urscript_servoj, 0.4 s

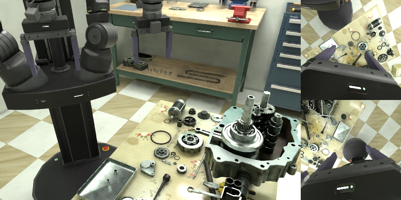R joints -48 17 -7 96 -13 81 45, 391 19 1120, 0 0 -100, 0 -100 0, 110. L joints 50 -26 27 122 -7 72 -22, 310 343 1079, 0 0 -100, 0 100 0, 110. Torso joints 556. Camera 1110 81 1421, -81 25 -53, 31 95 -1
servoj([-0.8422, 0.2915, -0.1265, 1.6806, -0.2275, 1.4099, 0.7800]) # right
rq_move(0) # right
servoj([0.8680, -0.4481, 0.4783, 2.1371, -0.1242, 1.2653, -0.3870]) # left
rq_move(0) # left
set_torso([0.556])

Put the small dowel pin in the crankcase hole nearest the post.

servoj([-0.8275, 0.2613, -0.1340, 1.7084, -0.2345, 1.4078, 0.7589]) # right
servoj([0.8485, -0.4127, 0.5068, 2.1592, -0.1503, 1.2386, -0.4097]) # left
rq_move(21) # left
